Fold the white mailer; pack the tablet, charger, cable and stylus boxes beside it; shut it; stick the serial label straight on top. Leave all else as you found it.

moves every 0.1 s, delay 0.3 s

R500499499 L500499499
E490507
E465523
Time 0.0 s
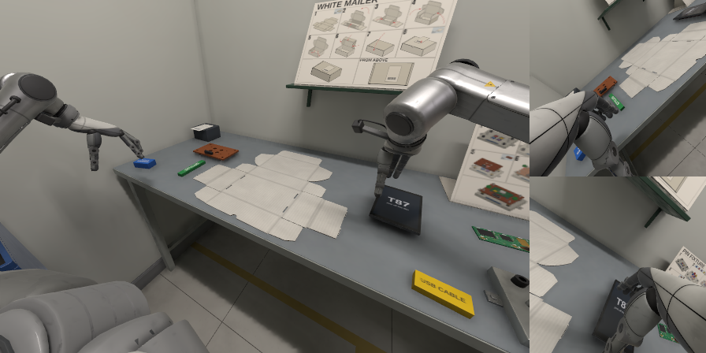C531 R580566357500600500564500577104t509490633i525612635m507613635r489613631e614527267 L385563383500600500436500423104t509510633i525388635m507387635r489387631e363557291 E540531

E433544
E409559
E403563
E418553
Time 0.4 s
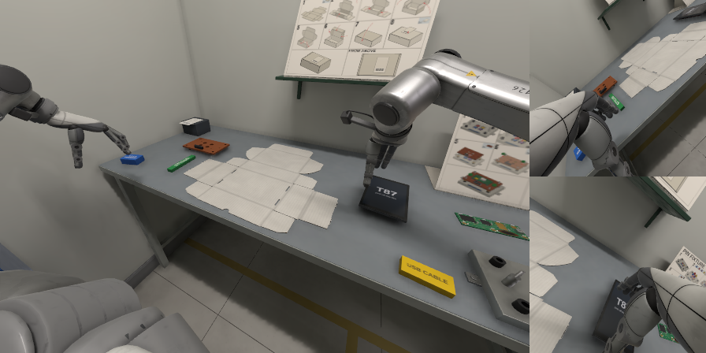C535 R569565364500600499557500582104t509490633i525612635m507613635r489613631e611526276 L373562374500600500443500418104t509510633i525388635m507387635r489387631e358556280 E535534

E449533
hold
hold
hold
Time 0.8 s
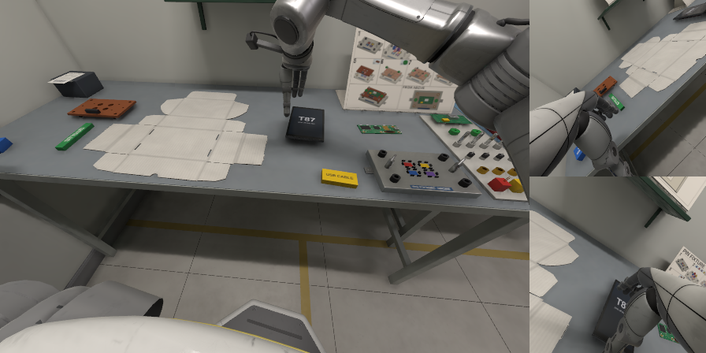C549 R513560383500600500522500598104t509490633i525612635m507613635r489613631e584521318 L327557318500600500478500403104t509510633i525388635m507387635r489387631e349551226 E513548

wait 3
L501498499
R501497498 L501496499
R501494498e499495500 L501493498e500495501
R501490499e498491501 L501490498e500491500
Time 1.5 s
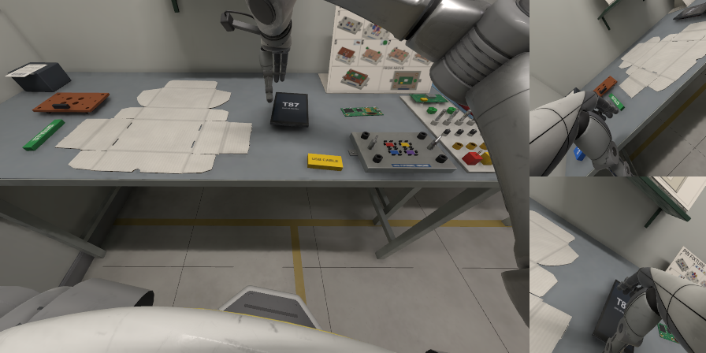C551 R505559384500600500517500599104t509490633i525612635m507613635r489613631e580520322 L323556309500600500483500401104t509510633i525388635m507387635r489387631e350550219 E510550

R501486499e498488501 L501487499e500487500
R501484499e498486501 L501484499e500484501
R501481499e498482500 L501481499e500481501
R501478499e498480500 L501478499e500480502
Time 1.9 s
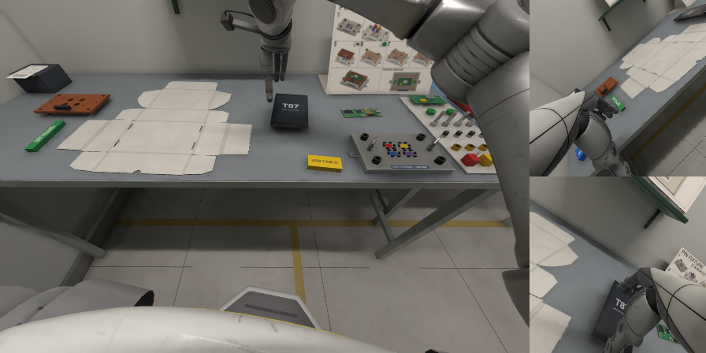C551 R505559384500600500517500599104t509490633i525612635m507613635r489613631e580520322 L323556309500600500483500401104t509510633i525388635m507387635r489387631e350550219 E510550

R501475499e498479500 L501475499e499478503
R501475499e498478500 L501474499e499477503
R501477498e498479500 L501477498e500479502
R501479498e498481501 L501479499e500480501
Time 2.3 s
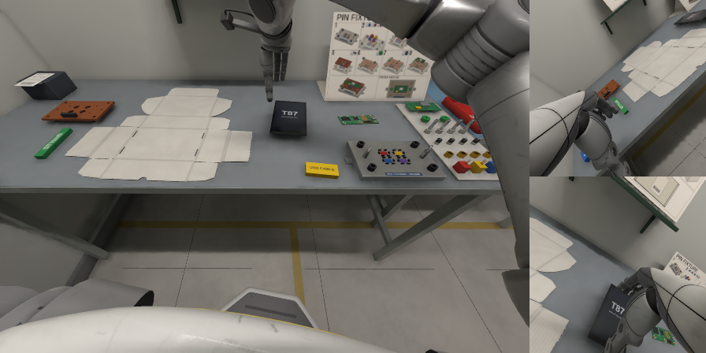C551 R505558384500600500517500599104t509490633i525612635m507613635r489613631e580520322 L323555309500600500483500401104t509510633i525388635m507387635r489387631e350550219 E510550

R501479499e498480501 L501478499e500479501
R501477499e498478500 L501476499e500477501
R501478499e498480500 L501478499e500479501
R501481499e498482501 L501480498e500481501
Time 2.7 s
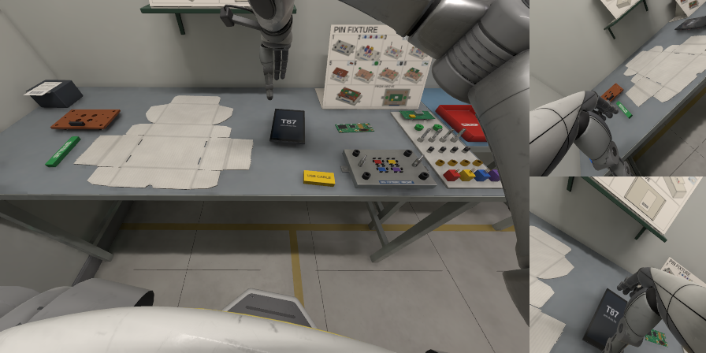C551 R505557384500600500517500599104t509490633i525612635m507613635r489613631e580519322 L323555309500600500483500401104t509510633i525388635m507387635r489387631e349549219 E510550

R500480499e498481501 L501479499e500480501
R500478498e498479501 L501478499e500478501
R501477498e498478500 L501477498e500477501
R501478499e498480500 L501478498e500479501
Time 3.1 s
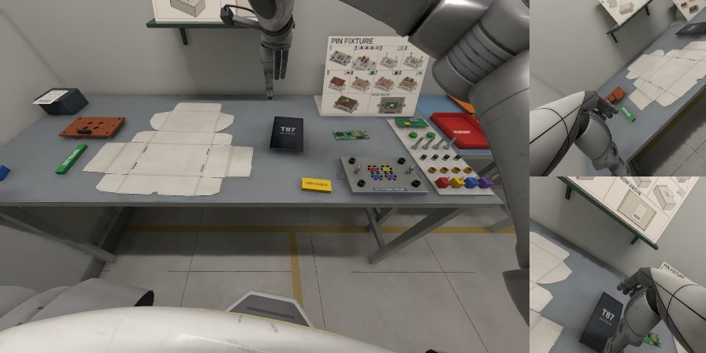C551 R505557384500600500517500599104t509490633i525612635m507613635r489613631e580519322 L323554309500600500483500401104t509510633i525388635m507387635r489387631e349549219 E510550

R501479499e498481501 L501479499e500480502
R501478499e498480501 L501478499e500479502
R501477498e498479500 L501476499e500478502
R501480498e498481500 L501479499e500480501
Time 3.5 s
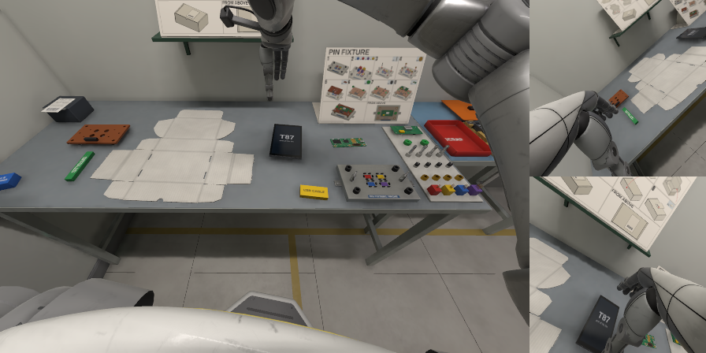C551 R505557384500600500517500599104t509490633i525612635m507613635r489613631e580519322 L323554309500600500483500401104t509510633i525388635m507387635r489387631e350549219 E510550

R501481499e498483501 L501481498e500482501
R501478499e498481501 L501479498e500480502
R501476498e498478500 L501476499e500477502
R501480498e498480500 L501479499e500479501
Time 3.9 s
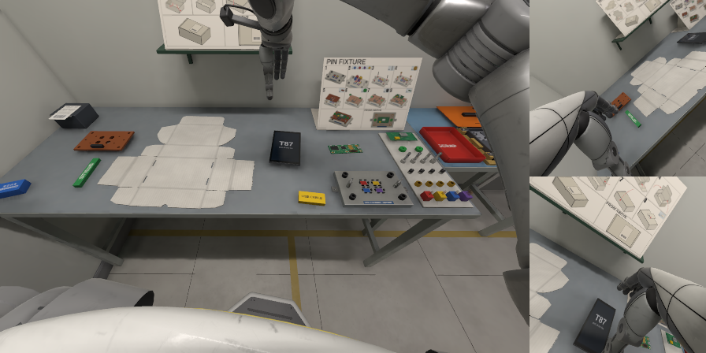C551 R505557384500600500517500599104t509490633i525612635m507613635r489613631e580519322 L323554309500600500483500401104t509510633i525388635m507387635r489387631e350549219 E510550

R501482499e498483501 L501481498e500481501
R501479499e498481501 L501479499e500480501
R501477499e498479501 L501477499e500478501
R501476498e498478500 L501476498e500477502
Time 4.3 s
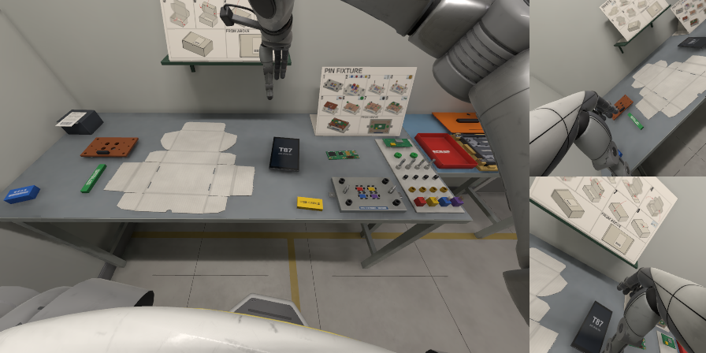C551 R505557384500600500517500599104t509490633i525612635m507613635r489613631e580519322 L323554309500600500483500401104t509510633i525388635m507387635r489387631e350549219 E510550

R501478498e498479500 L501478498e500479501
R501479498e498480501 L501479499e500479501
R501478499e498480501 L501478499e500478501
R501476499e497478501 L501476499e500477502
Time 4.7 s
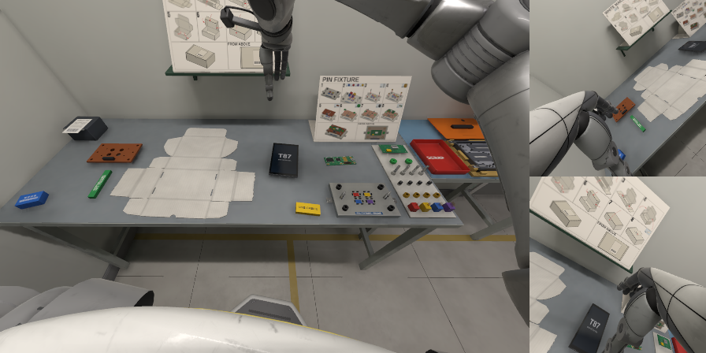C551 R505557384500600500517500599104t509490633i525612635m507613635r489613631e580519322 L323554309500600500483500401104t509510633i525388635m507387635r489387631e350549219 E510550

R501477498e498478500 L501476498e500477502
R501479498e498480500 L502478498e500479501
R501480499e498482501 L502480498e500481501
R501478499e498480501 L501478499e499479502
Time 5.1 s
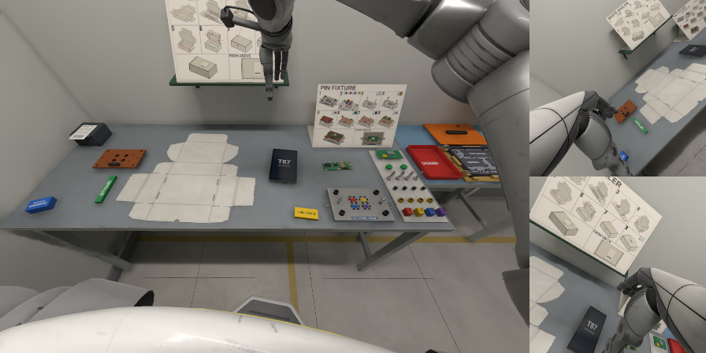C551 R505557384500600500517500599104t509490633i525612635m507613635r489613631e580520322 L323555309500600500483500401104t509510633i525388635m507387635r489387631e350549219 E510550

R501478498e498479501 L501478499e500478502
R501480498e498480501 L501480498e500479501
R502483498e498482501 L501483498e500480499
R501487498e498487501 L501486498e500484500
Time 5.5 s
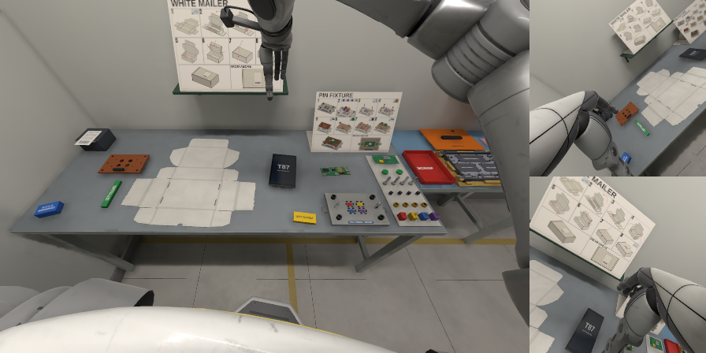C551 R505557384500600500517500599104t509490633i525612635m507613635r489613631e580520322 L323555309500600500483500401104t509510633i525388635m507387635r489387631e350549219 E510550

R501490499e497491501 L501489499e500490502
R501493499 L501493499e499493503
R501496499 L501496499
hold
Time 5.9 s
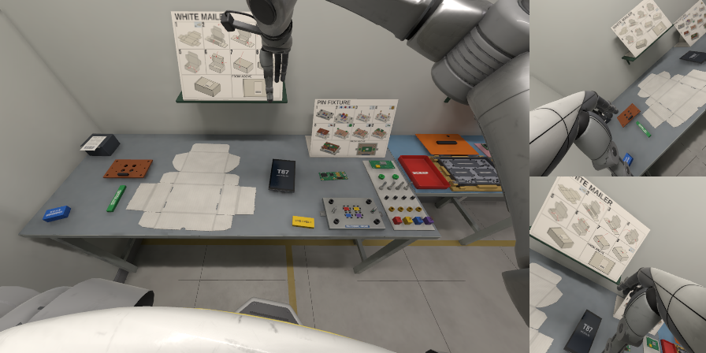C551 R505559384500600500517500599104t509490633i525612635m507613635r489613631e580520322 L323556309500600500483500401104t509510633i525388635m507387635r489387631e350550218 E510550

hold
hold
B497503504
B490510515
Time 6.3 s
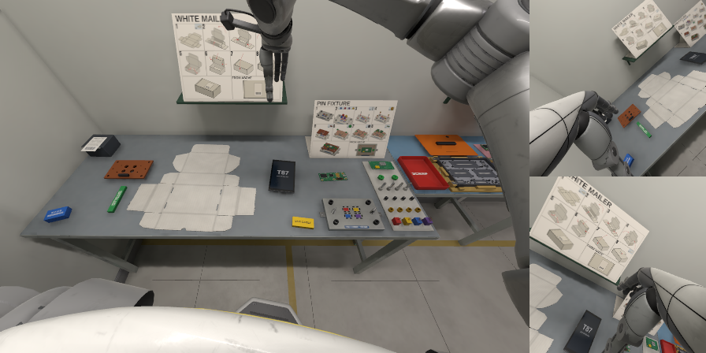C551 R505558384500600499517500599104t509490633i525612635m507613635r489613631e580520322 L323555309500600500483500401104t509510633i525388635m507387635r489387631e350549218 E510550

B480519530
B470528545
B462535555
B459538560
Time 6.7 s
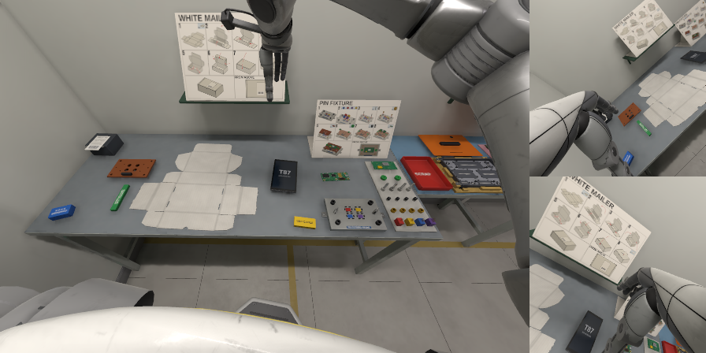C551 R505559383500600499517501599104t509490633i525612635m507613635r489613631e574520320 L323554309499600499483499401104t509510633i525388635m507387635r489387631e346549213 E510550

B458538562
B461535558
B467530548
B477522535
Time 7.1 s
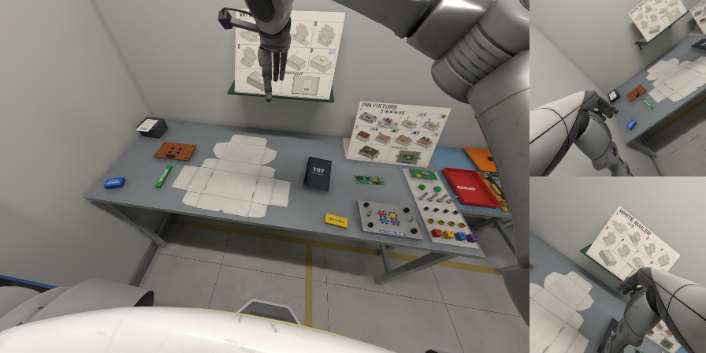C551 R505558383501600500517500599104t509490633i525612635m507613635r489613631e576520322 L323556308501600500483500401104t509510633i525388635m507387635r489387631e349549212 E510550

B487512520
hold
hold
hold
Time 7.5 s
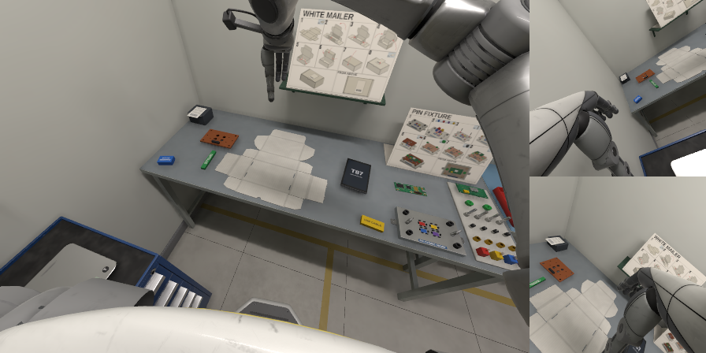C551 R507558384501600500517500599104t509490633i525612635m507613635r489613631e583520323 L325556310500600500483500401104t509510633i525388635m507387635r489387631e352549220 E510550

hold
hold
hold
hold
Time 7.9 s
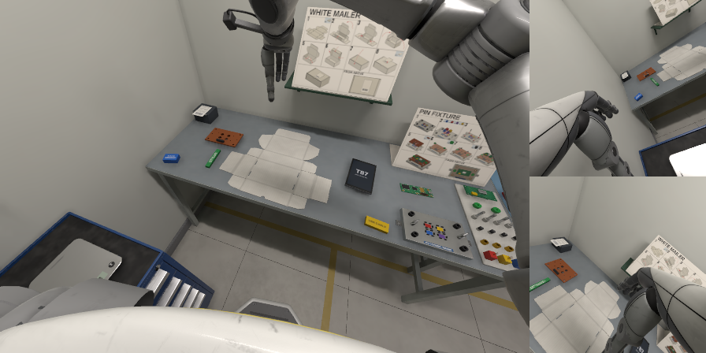C551 R506559384500600499517501598104t509490633i525612635m507613635r489613631e580520321 L324555310500600500483500401104t509510633i525388635m507387635r489387631e349549218 E510550

hold
hold
hold
Lt500497501i500497499m500499500
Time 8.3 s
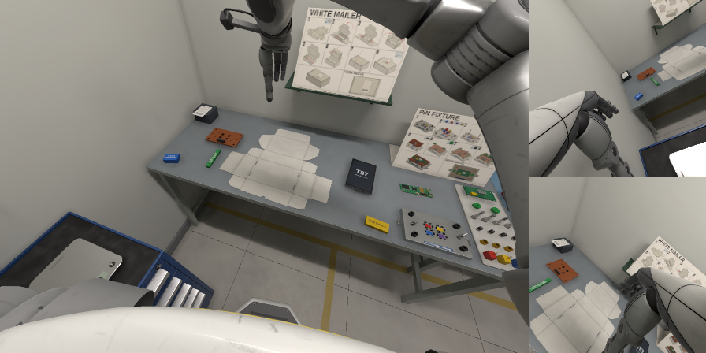C551 R505558384501600500517500599104t509490633i525612635m507613635r489613631e581520322 L323556309500600500483500401104t509510633i525388635m507387635r489387631e350549218 E510550

Lt503477505i501486494m500491499r500497499
Lt510438501i503471483m499476495r498485495
Lt517409482i503466475m499460485r495472488
Lt516417468i503471474m498465482r494466479
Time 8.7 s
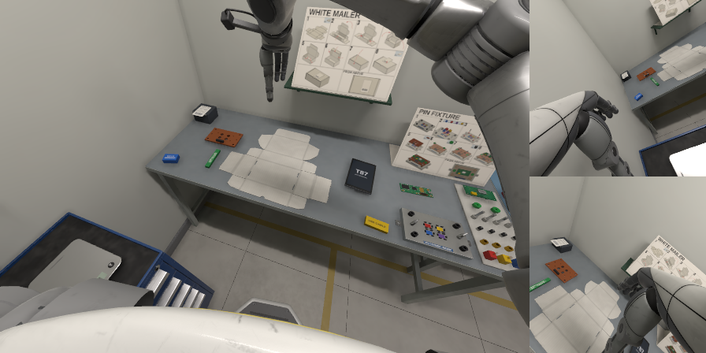C551 R505558384500600499517500599104t509490633i525612635m507613635r489613631e580520322 L323555309500600500483500401104t509509633i525387635m507387635r489387631e349549218 E510550

Lt512446466i502485485m499476482r495479485
Li501493492m499488489r497489491
Lt502492492i500500499m500496496r499497497
Lt500500499i501503503m500526518r500510508
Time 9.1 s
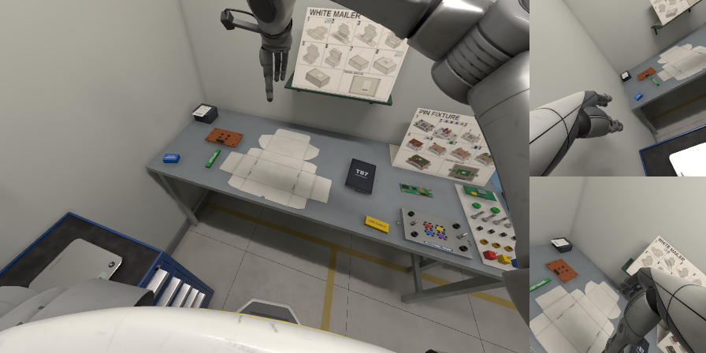C551 R505558384500600500517500599104t509490633i525612635m507613635r489613631e580520322 L323555309500600500483500401055t524420622i528352613m505347622r484358618e350549218 E510550

Lt499506501i502516513m500587520r503559522
Lt498515501i503524517m501614477r507603494
Lt497516502m501582436r507592448
Lt498510500i501510505r506546437
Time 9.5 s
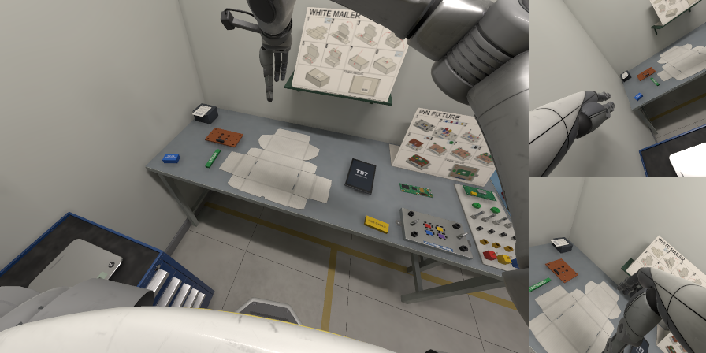C551 R505558384500600500517500599104t509490633i525612635m507613635r489613631e580520322 L323555309500600500483500401027t530397602i529353614m505355626r482356617e350549218 E510550

Lt499505499i500505502
Lt500502497i500500499
Lt500502499i500499498m500500498r500499495
Rt500503501i500503499m500501500 Lt500500499i501497498m501500498
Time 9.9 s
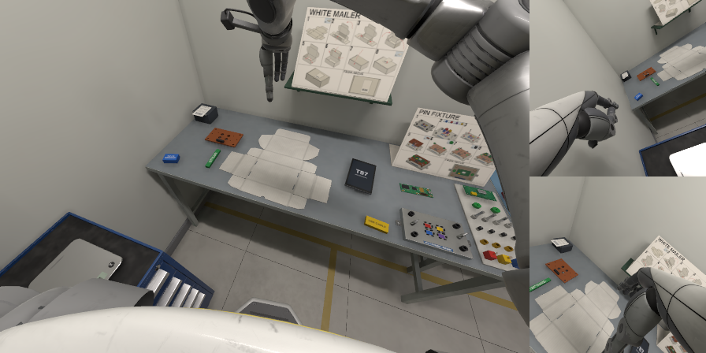C551 R505558384500600500517500599104t509490633i525612635m507613635r489613631e580520322 L323555309500600500483500401000t528412603i531380632m505457576r490460577e350549218 E510550

Rt503523505i501514494m500509499r500503499 Lt500500501i501497498
Rt510562501i503529483m499524495r498515495 Li501497497
Rt517591482i503534475m499539485r495528488 Lm500500498
Rt516583468i503529474m498535482r494534479 Lt500500499i500498498
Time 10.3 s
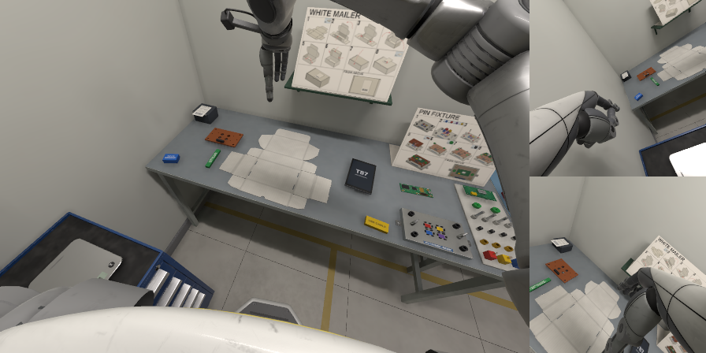C551 R505558384500600500517500599104t509491633i525613635m507613635r489613631e580520322 L323555309500600500483500401000t527415602i530385634m505457571r489459564e350549218 E510550

Rt512554466i502516485m499524483r495521485
Ri501507492m499512489r497511491
Rt502508492i500500499m500504496r499503497
R501499498t500500499i501495505m500480514r500490508
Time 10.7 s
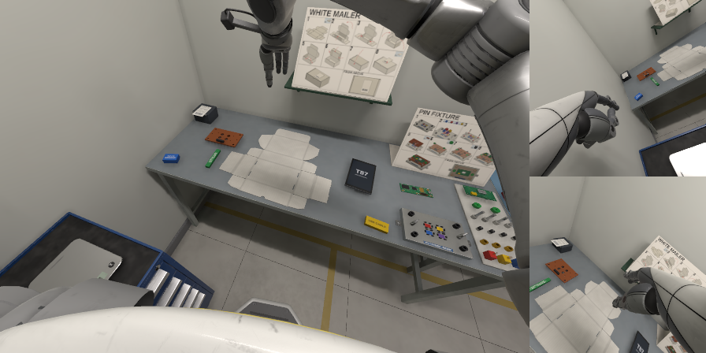C551 R505558384500600500517500599054t524580622i528647613m505653622r484642618e580520322 L323555309500600500483500401000t527414602i531382631m506457570r489459564e350549218 E510550

Rt499494501i502484514m500419521r503441522
Rt498485501i503475517m501387481r507397494
Rt497484502i502480512m501412442r507408448
Rt498490500i501489505m501465445r506454437
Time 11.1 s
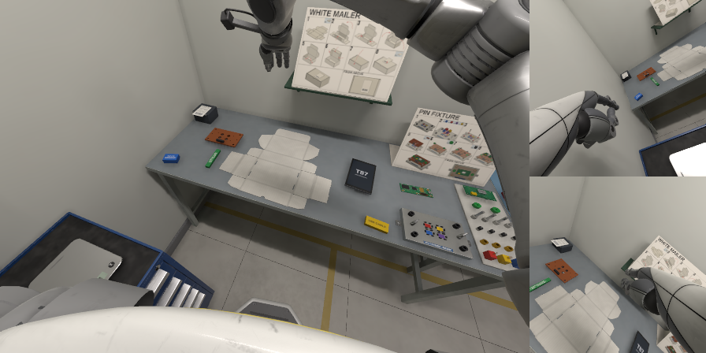C551 R505558384500600500517500599034t530603602i529649612m505658617r481650612e580520322 L323555309500600500483500401000t527414601i531382631m506457570r489459564e350549218 E510550

Rt500497498i500496501
Rt500498499i500499500r500500490
Ri500501498r500501495
R500500498t500498501i501502498m500500497
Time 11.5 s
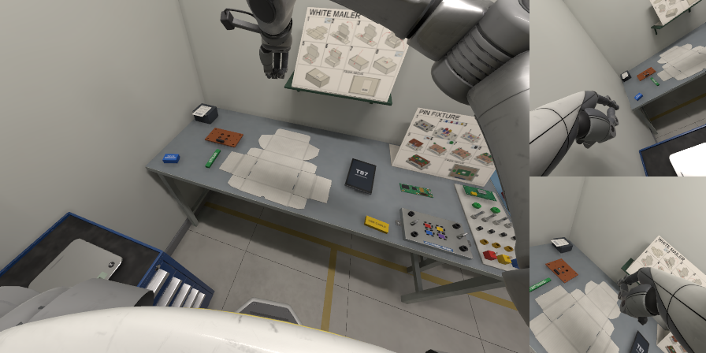C551 R505558384500600500517500599000t528588603i531620632m506542580r490539577e580520322 L323555309500600500483500401000t527414601i531382631m506457570r489459564e350549218 E510550

R496502498500500503500t500499500i501503497
R490506497499501509500t500500499
R482511495497502515500m500500497e500513503
R474515493495503521500e501516503
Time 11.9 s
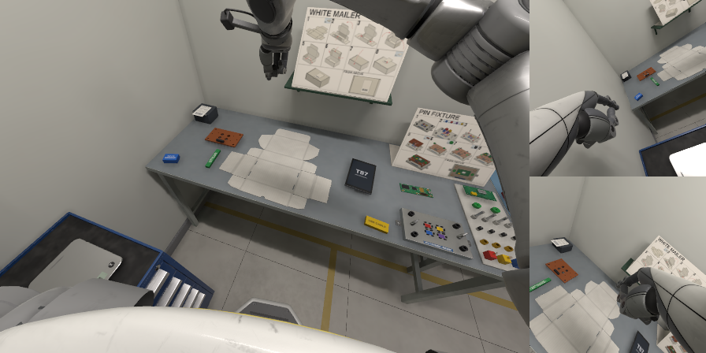C551 R505558384500600500517500599000t527586603i530615634m505543576r490540564e580520322 L323555309500600500483500401000t527414601i531382631m506457570r489459564e350549218 E510550

R466515491493505528500e504523503
R460514488490508534500m501500497e505528503
R457510485486511540500e505533503
R455503483481513545500e506542502 L501499498
